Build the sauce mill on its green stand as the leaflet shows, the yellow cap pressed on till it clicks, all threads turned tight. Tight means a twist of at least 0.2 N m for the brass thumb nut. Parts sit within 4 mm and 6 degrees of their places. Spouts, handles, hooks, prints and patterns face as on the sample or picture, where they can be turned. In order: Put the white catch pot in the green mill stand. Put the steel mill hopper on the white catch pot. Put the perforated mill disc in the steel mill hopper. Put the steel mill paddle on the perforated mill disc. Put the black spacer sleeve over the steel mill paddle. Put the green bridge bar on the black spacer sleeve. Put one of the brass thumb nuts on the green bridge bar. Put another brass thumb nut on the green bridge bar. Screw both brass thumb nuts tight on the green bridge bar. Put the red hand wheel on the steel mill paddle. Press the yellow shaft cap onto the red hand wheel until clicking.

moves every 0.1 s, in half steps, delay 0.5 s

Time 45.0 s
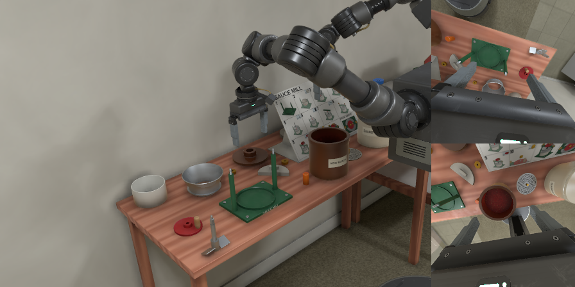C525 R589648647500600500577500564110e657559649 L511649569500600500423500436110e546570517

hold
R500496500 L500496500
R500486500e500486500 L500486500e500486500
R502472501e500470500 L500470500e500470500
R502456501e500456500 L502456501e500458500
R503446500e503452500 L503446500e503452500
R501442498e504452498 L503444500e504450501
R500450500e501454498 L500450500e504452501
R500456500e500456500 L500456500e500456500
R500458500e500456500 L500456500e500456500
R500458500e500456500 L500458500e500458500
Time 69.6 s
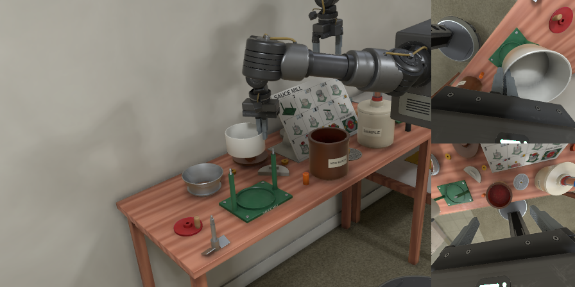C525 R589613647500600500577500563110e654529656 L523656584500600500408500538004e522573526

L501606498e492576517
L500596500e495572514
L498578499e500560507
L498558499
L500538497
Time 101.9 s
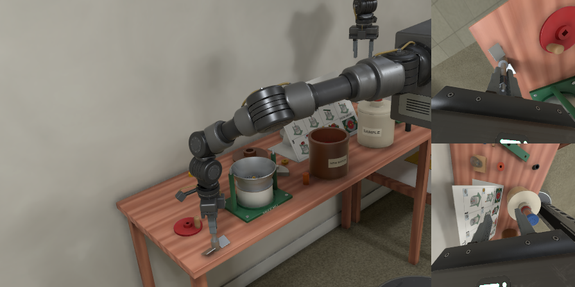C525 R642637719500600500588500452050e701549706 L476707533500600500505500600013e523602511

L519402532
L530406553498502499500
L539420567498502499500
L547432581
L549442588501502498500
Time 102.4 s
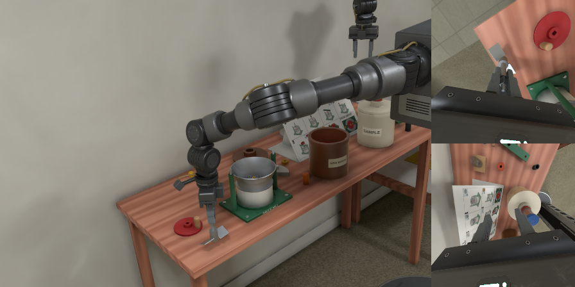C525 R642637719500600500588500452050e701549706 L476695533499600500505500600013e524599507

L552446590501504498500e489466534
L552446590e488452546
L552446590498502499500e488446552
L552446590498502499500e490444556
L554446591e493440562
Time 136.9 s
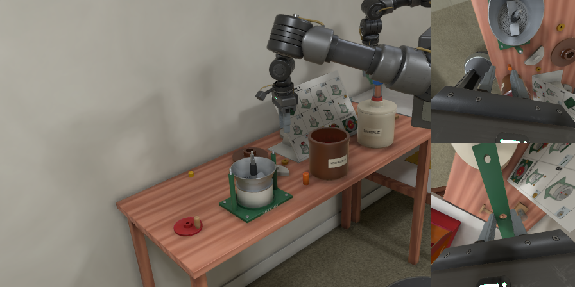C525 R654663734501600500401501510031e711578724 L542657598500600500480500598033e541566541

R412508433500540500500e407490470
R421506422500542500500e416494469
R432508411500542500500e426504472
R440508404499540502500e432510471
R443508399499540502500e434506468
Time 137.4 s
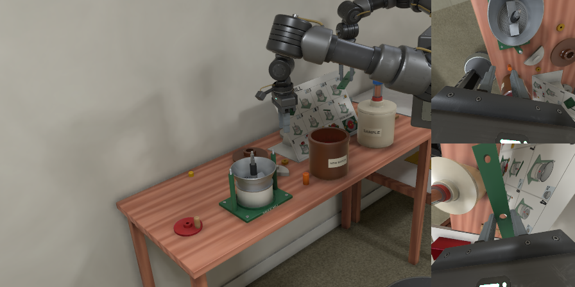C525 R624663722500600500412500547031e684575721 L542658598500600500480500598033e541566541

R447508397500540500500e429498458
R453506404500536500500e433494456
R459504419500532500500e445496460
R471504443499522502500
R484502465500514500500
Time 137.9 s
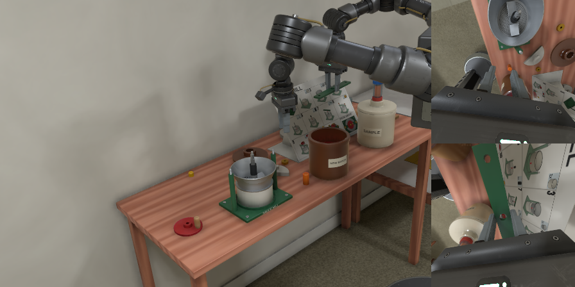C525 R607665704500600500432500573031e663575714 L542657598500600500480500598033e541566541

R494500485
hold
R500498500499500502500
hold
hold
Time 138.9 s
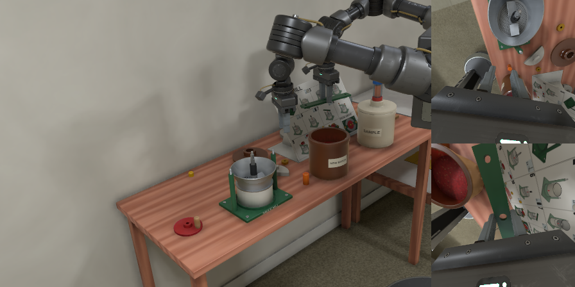C525 R594667680500600500458500591031e647576703 L542657598500600500480500598033e541566541

R491500496 B532502562
L496502495 B537502570
B540503575
B541503577
B541503578
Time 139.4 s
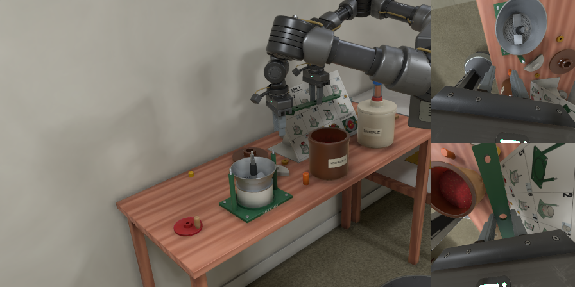C525 R580667676499600499450500587031e633576704 L535657590500600500472500596033e539566535

B539503573
B536503568
B532502561
B527502550
B520501538
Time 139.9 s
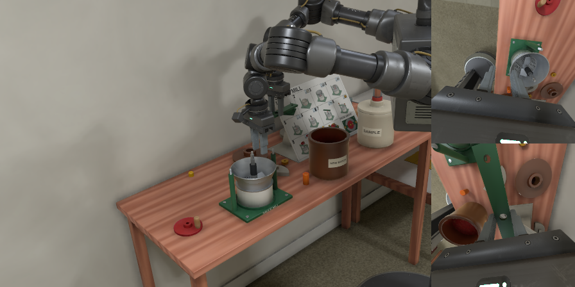C525 R541667657500600500431500573031e583575696 L518657563500600500450500587033e535566508

R505498504 L505496504 B513501525
L504496505 B506501511
R506496505
hold
hold
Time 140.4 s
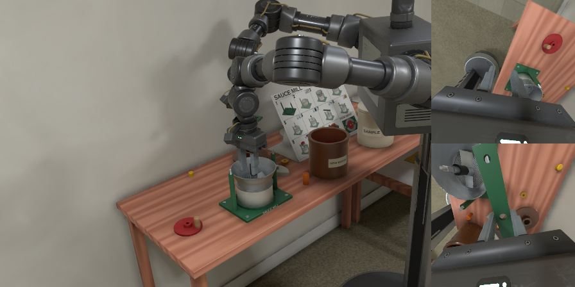C525 R507667628500600500415500553031e540575678 L507658531500600500430500571033e538566484

hold
R498500499 L498502499
hold
hold
hold
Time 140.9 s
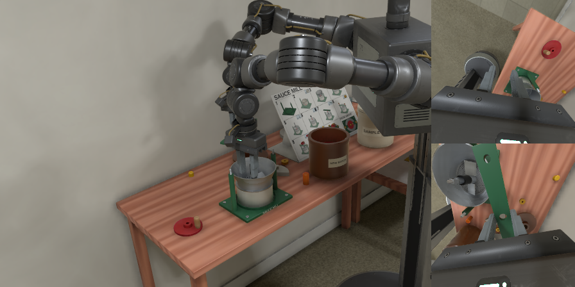C525 R504667625500600500414500551031e533575674 L507657528500600500428500569033e539566480

R504496491500502500500 B500500500
R507494478500506500500
R513492457500514500500
R519490439500520500500
R526486419500526500500e492478434
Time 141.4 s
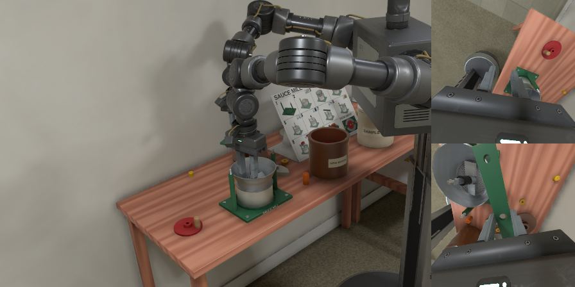C525 R503667625500600500414500551031e533576674 L507658528500600500428500569033e539566480

R529486409500530500500e494474422
R529490406500530500500e493486420
R528502413500530500500
R519518442500524500500
R510528470498516499500
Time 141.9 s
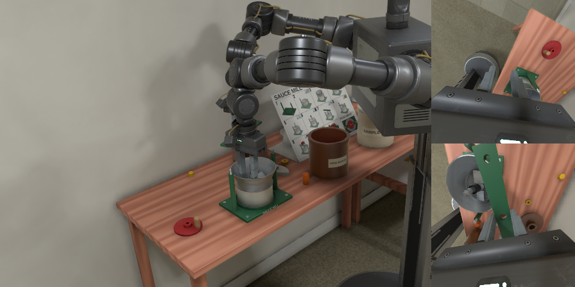C525 R506666615500600500420500560031e531576668 L507658528500600500428500569033e539566480

R503528492498510499500
R500518500
R500508500
hold
hold
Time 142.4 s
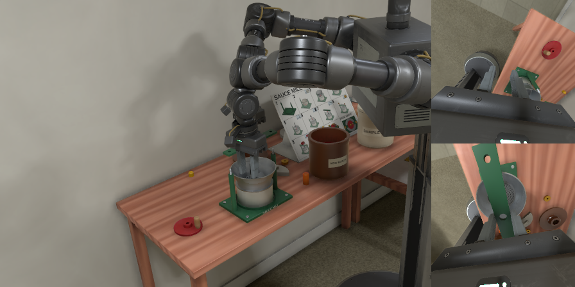C525 R512666596500600501436499576031e529574650 L507657527500600500428500569033e539566480

R502498501
hold
hold
hold
hold
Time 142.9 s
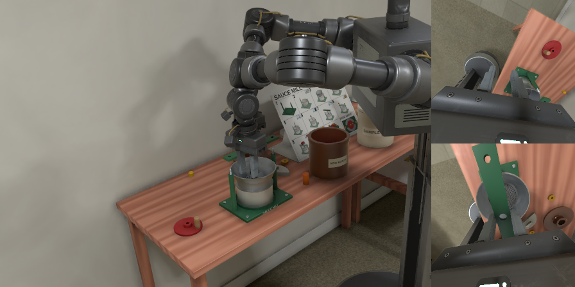C525 R513670595500600500439500579031e529578649 L507657528500600500428500569033e539566480

hold
R500502500
R498504499500502500500
R498506499
R498504499
R501506498
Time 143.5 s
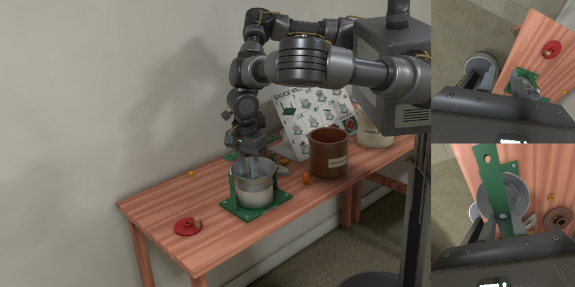C525 R513670595500600500439500579031e529578649 L507657528500600500428500569033e539566480

R501508498
R502510501
R500512500
R500512500
R500510500
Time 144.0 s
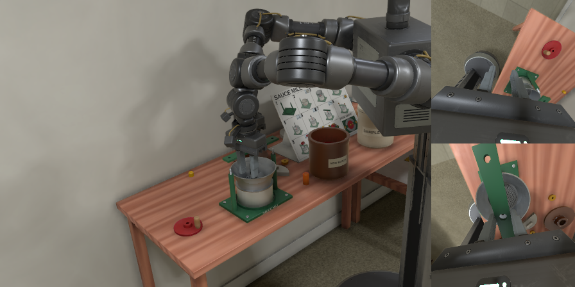C525 R512671595500600500440500580031e528579649 L507657528500600500428500569033e539566480

R502508501
R503510500
R501510498
R500510500
R500510500
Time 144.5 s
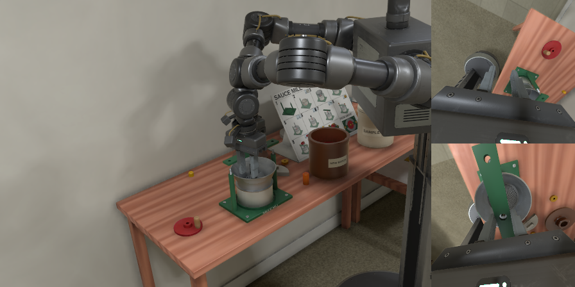C525 R512674595500600500440500580031e528581648 L507657528500600500428500569033e539566480

R500510500
R500510500
R502510501
R502510501
R500510500
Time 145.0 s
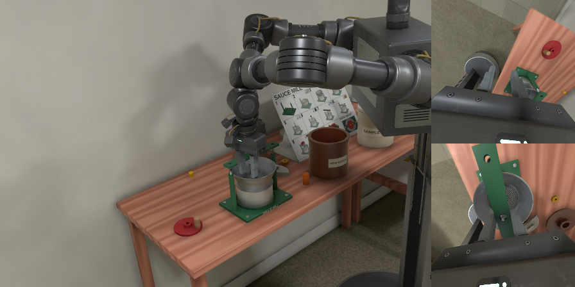C525 R512677595500600500440500580031e528583648 L507657528500600500428500569033e539566480

R500510500
R500510500
R500510500
R500510500
R503510500
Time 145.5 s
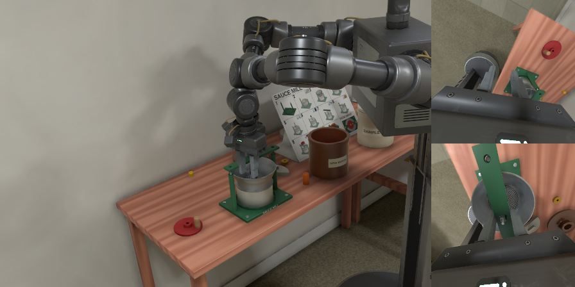C525 R512680595500600500440500580031e527586648 L507657528500600500428500569033e539566480

R503510500
R502510501
R500510500
hold
R500498500
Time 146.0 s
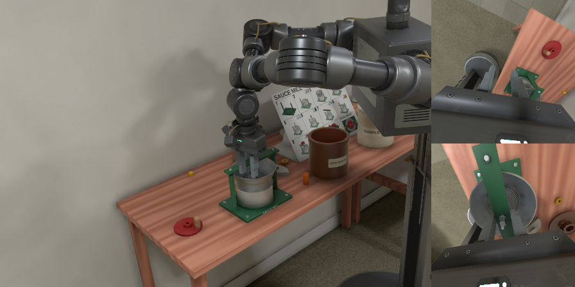C525 R512683595500600500440500580031e527588648 L507657528500600500428500569033e539566480

hold
hold
hold
hold
hold
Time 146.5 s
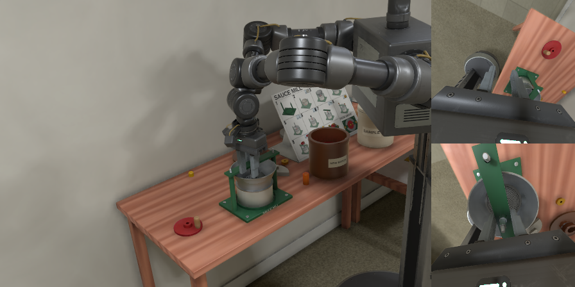C525 R512685595500600500440500580031e527589647 L507657528500600500428500569033e539566480

R502500501500500500520
hold
R500500500
hold
hold
hold
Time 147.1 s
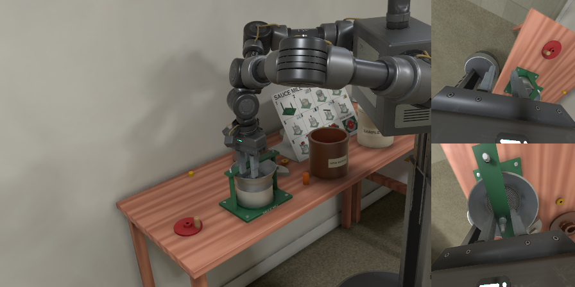C525 R512685595500600500440500580031e527589648 L507657528500600500428500569033e539566480

hold
R500492500
R502480501
R502454501
R502430501500500500504
R499406502
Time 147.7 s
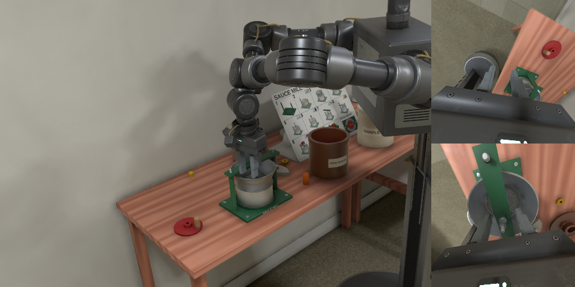C525 R512685595500600500440500580051e527589648 L507657528500600500428500569033e539566480

R498394509e520408510
R489420534e521418526
R478470566e514460551
R470526585500500500500e502514564
R468562589e496542565
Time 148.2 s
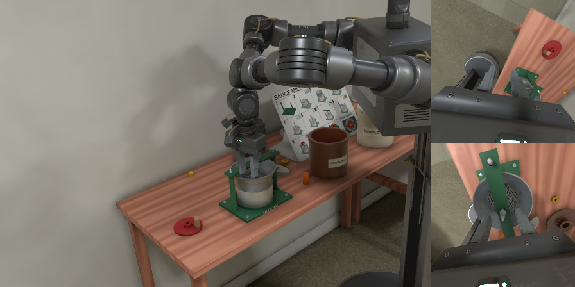C525 R512675595500600500440500580055e527584649 L507658528500600500428500569033e539566480

R470582585e494560561
R471584581
R472582579
R472580579
R474582581
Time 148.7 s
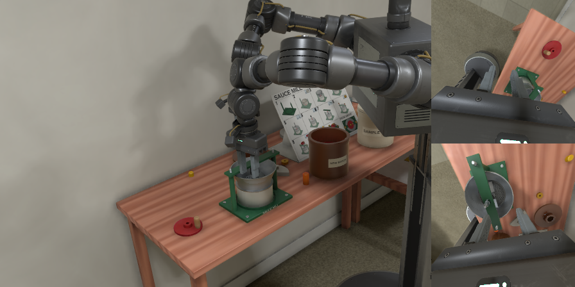C525 R508665608500600500440500580055e531571658 L507657528500600500428500569033e539566480

R473584582
R471584581
R472584577e505552524
R477584563e506552512
R485580546e502552501
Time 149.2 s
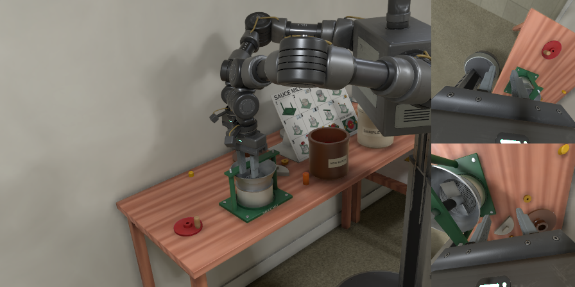C525 R500686628500600500440500580055e530586672 L507657528500600500428500569033e539566480

R491564526
R497546510
R498522499
hold
hold
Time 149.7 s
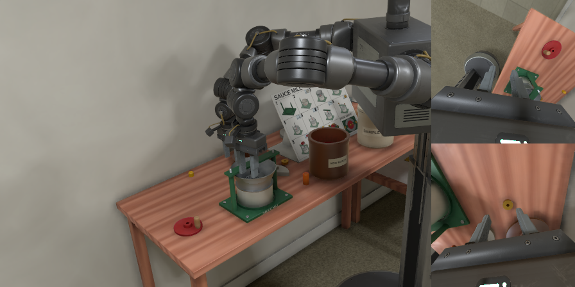C525 R494706646500600500440500580055e532601679 L507657528500600500428500569033e539566480

hold
hold
hold
hold
R500506500
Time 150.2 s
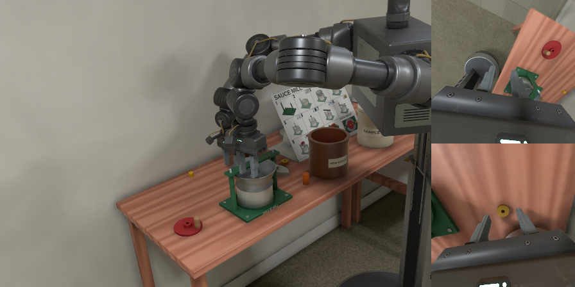C525 R493717649500600500440500580055e532608678 L507657528500600500428500569033e539566480

R500514500
R498526499
R498530499e502534494
R500528500e504534498
R502520501
hold
R500502500
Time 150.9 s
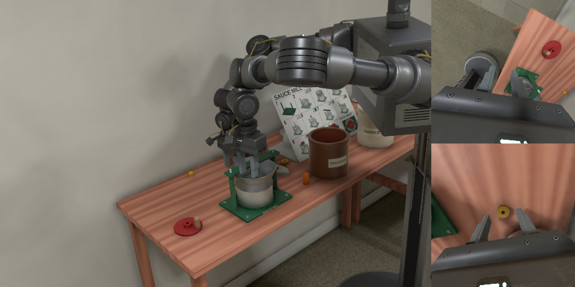C525 R493718649500600500440500580055e532609678 L507657528500600500428500569033e539566480

hold
R500500500500500500460
R500500500500500500460
R500500500500500500460
R500500500500500500460
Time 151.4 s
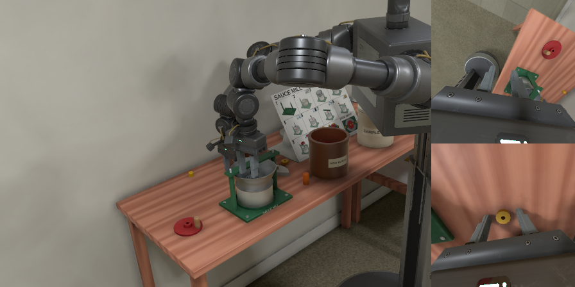C525 R493723649500600500440500580055e532615677 L507657528500600500428500569033e539566480

R500500500500500500462
hold
hold
hold
hold
hold
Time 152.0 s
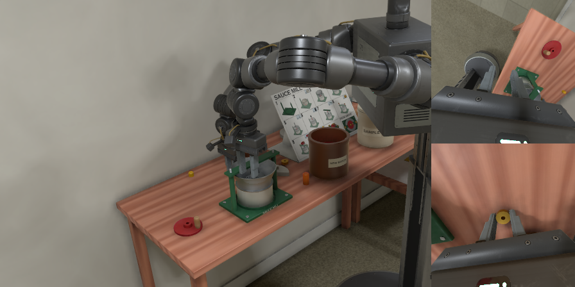C525 R493723649500600500440500580028e532615676 L507657528500600500428500569033e539566480

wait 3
R500502500
hold
hold
R500490500
R500476497
R500450487
R502428474
R500408460
R501398453
R501394446e490428480 Le500500500
R501396443e492426471
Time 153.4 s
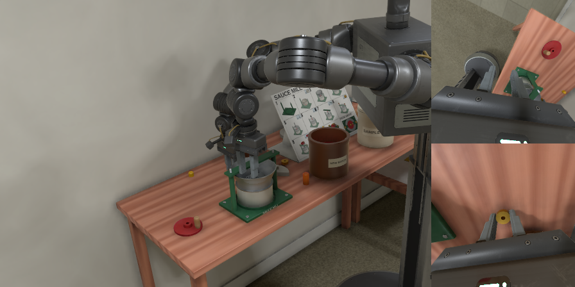C525 R493720649500600500440500580028e532613677 L507658528500600500428500569033e539566480

R501406433
R499416422
R500428407
R500442397
R501454390
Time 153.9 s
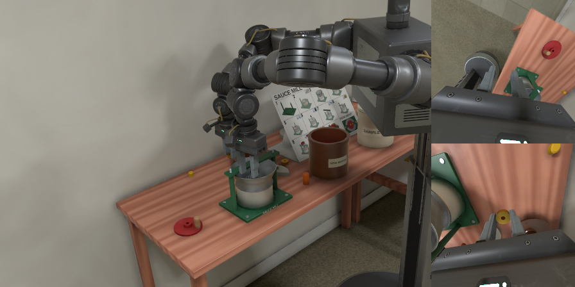C525 R493699639499600500440500580028e531599677 L507657528500600500428500569033e539566480

R500462387
R500466387e499480396
R502468388e508466388
R501474390e513476384
R500488397e516498394
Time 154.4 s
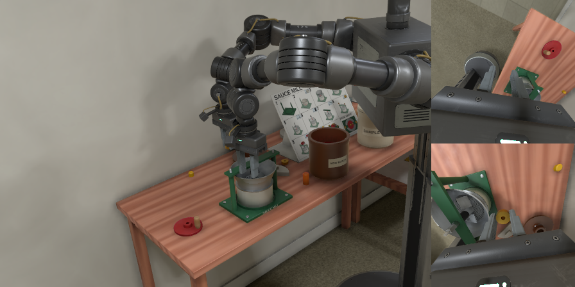C525 R493678616500600500440500580028e528587663 L507657528500600500428500569033e539566480

R499516429
R498540463
R499540492
R500526500
R500510503
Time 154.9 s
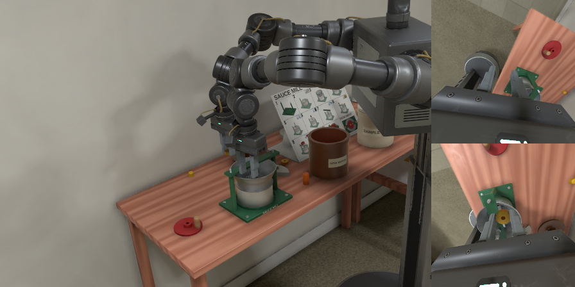C525 R493670590500600500440500580028e529581636 L507658528500600500428500569033e539566480

hold
hold
R501500498
hold
hold
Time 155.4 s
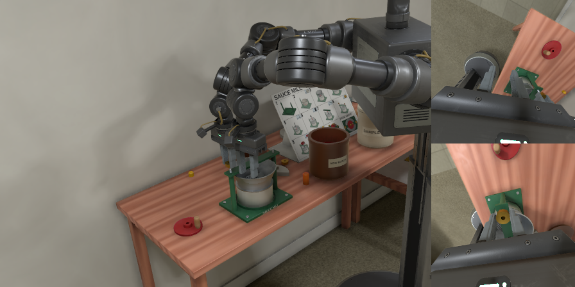C525 R492677580500600500440500580028e530587625 L507658528500600500428500569033e539566480

hold
hold
hold
R500500500
R500502500
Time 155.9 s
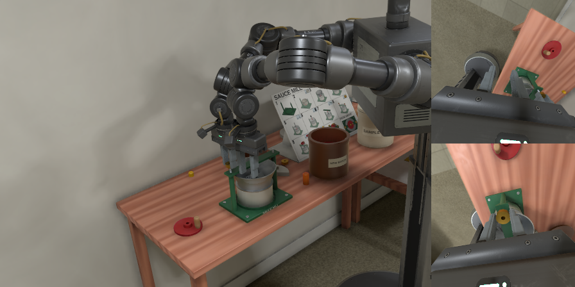C525 R493677580500600500440500580028e530587625 L507658528500600500428500569033e539566480

R502508501
R502510501
R500512500
R500510500
R500512500
R500510500
